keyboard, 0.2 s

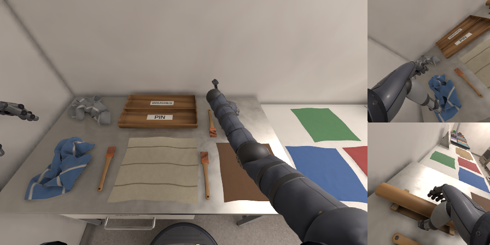R 243 584 594, 0 94 34, 100 -1 1, 72, tips 15 4 125, 21 91 126, 4 90 125, -12 91 122, -27 89 109. L -453 309 233, 0 100 0, 0 0 -100, 96, tips 15 12 123, 21 -106 124, 4 -106 125, -13 -107 122, -28 -104 102. Base. Head 0 49. Camera 1477, 0 75 66, 100 0 0

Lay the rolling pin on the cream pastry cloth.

R> f2 w1 x1
